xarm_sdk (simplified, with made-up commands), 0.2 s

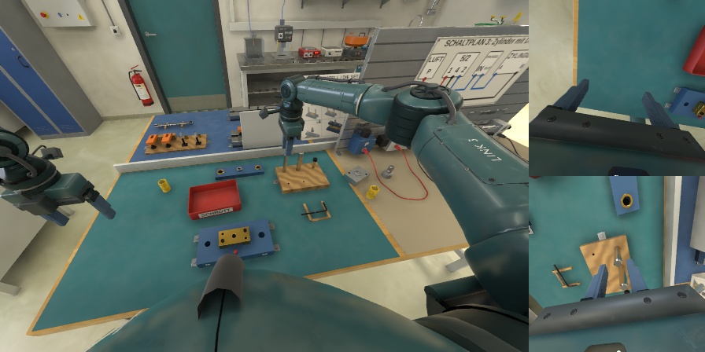R 611 -184 136, 0 1 -100, 100 0 0, 34. L 410 369 151, 0 0 -100, 0 -100 0, 95. Base. Head -10 45. Camera 109 -14 520, 70 -12 -71, -17 -99 0
right.set_servo_cartesian([611.2, -183.8, 135.9, 179.8, -0.4, 90.1])
right.set_gripper_position(260)
left.set_servo_cartesian([410.2, 369.2, 150.7, 179.8, -0.2, 0.0])
left.set_gripper_position(733)
base.move(0.0, 0.0, 0.0)
head.move(-9.9, 45.0)

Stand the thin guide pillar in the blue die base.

right.set_servo_cartesian([612.0, -185.0, 130.9, 179.7, -0.4, 90.0])
left.set_servo_cartesian([410.3, 369.0, 150.9, 179.7, -0.1, 0.0])
base.move(0.0, 0.2, 0.0)
